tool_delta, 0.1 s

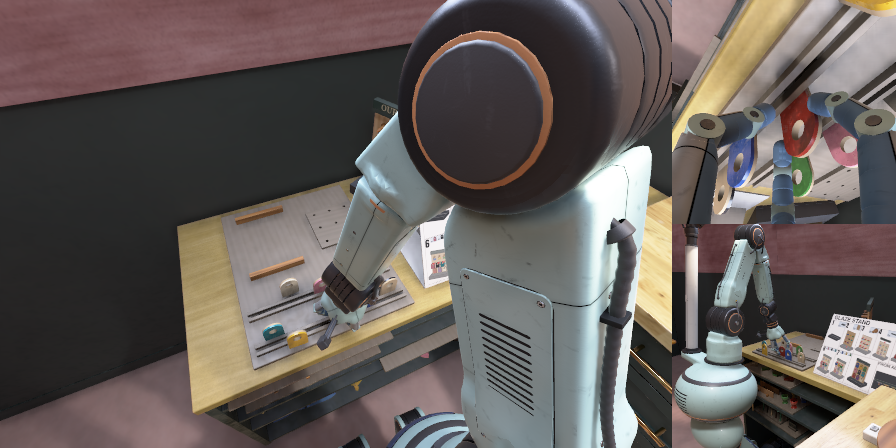R 12 643 300, -6 97 25, -54 -24 80, 38, tips 0 -17 147, 28 15 149, -28 14 149. Base. Camera 697, 0 75 66, 100 0 0

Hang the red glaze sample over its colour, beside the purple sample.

R500500499500500500485t500500500i494498499m508499499 B500500500
